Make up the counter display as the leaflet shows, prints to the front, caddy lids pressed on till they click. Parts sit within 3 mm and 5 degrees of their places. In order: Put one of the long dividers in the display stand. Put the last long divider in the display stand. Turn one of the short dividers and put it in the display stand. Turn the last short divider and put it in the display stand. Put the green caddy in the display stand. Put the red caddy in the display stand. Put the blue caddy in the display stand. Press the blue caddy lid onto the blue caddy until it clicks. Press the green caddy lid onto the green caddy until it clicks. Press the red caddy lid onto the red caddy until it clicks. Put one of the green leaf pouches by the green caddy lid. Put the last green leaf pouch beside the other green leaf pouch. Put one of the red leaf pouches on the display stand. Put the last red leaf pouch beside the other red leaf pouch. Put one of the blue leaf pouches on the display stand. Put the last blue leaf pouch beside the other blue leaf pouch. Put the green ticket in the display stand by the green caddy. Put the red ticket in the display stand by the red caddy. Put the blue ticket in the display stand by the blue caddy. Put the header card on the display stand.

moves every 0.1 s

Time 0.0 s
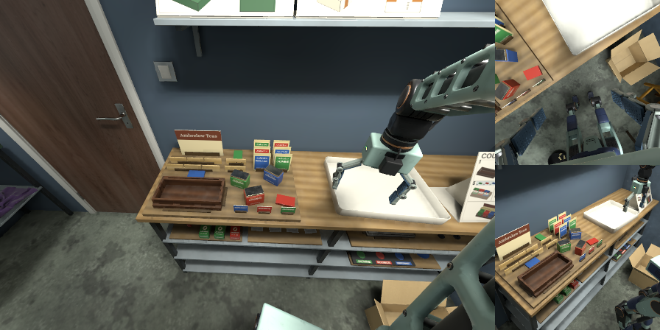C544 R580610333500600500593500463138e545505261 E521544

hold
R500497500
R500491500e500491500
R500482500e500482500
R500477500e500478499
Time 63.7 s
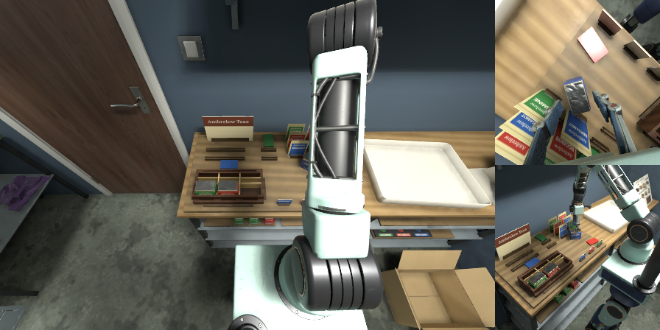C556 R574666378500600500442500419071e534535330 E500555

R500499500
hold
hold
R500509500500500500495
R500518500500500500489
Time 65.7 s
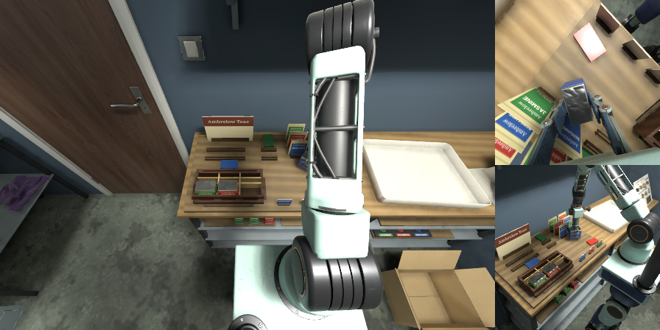C556 R568669375500600501446501416049e533535330 E500555

R471489486500493500500
R469490485499493500500
R464491482499492500500
R459492480499490500500
R455492477500489500500
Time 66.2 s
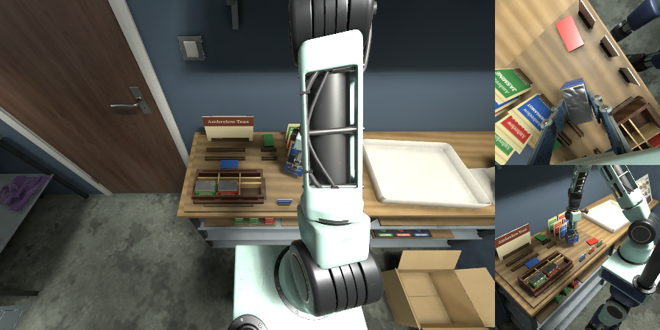C556 R549664366500600501461501408049e524525321 E500555

R453491476499489500500
R451491476499488501500
R451491476499488501500
R454492477499489500500
R456493478500490500500
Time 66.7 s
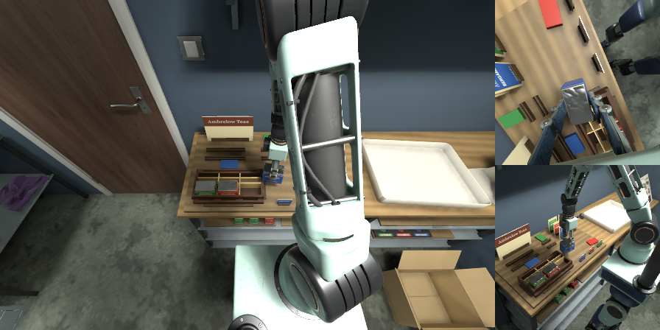C556 R522659353500600501482501402049e512516308 E500555

R460495481500491501500
R466496483499491501500
R470499485499492500500
R471502487500493500500
R477507489500495501500
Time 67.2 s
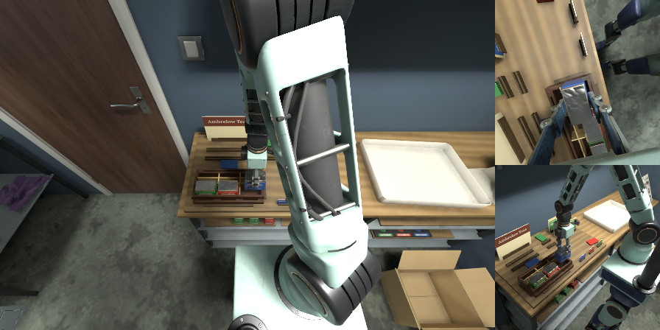C556 R505659345500600501497501400049e505514300 E500555

R484510491500496501500
R492507495
hold
R499500500
hold
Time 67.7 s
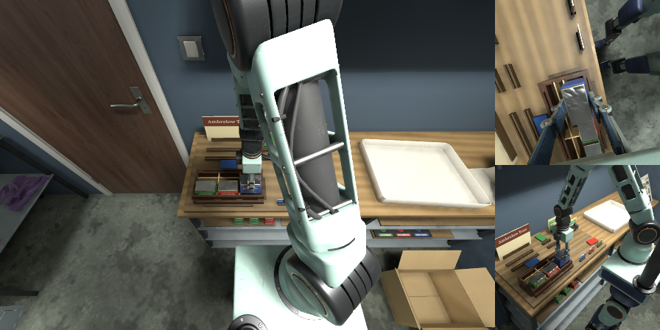C556 R501662343499600501499501400049e503515301 E500555

hold
R501502500
R501504501499500500500
R500509501
R500513500
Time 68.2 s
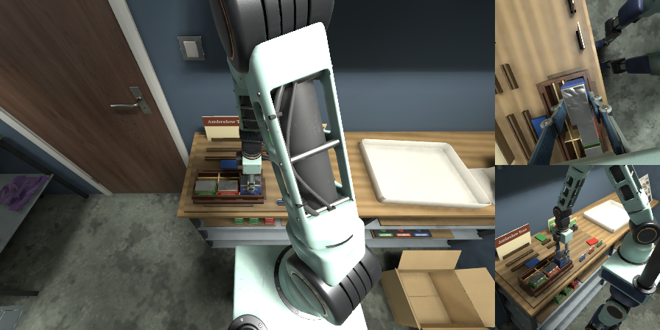C556 R501665343499600499499499400049e502516303 E500555

R500516499
R500518500
R500516500
R500511500
R500506500
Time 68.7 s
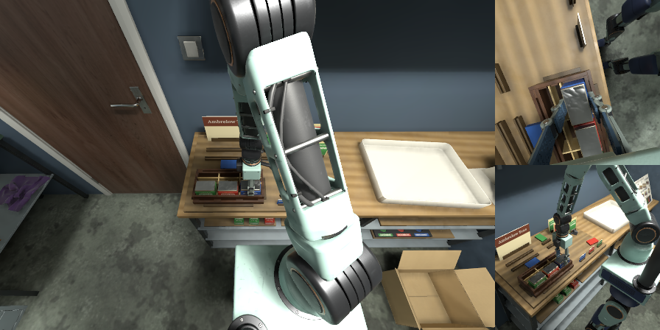C556 R501673343500600500499500400049e501522310 E500555

R500504500
hold
hold
R500500500500500500513
hold
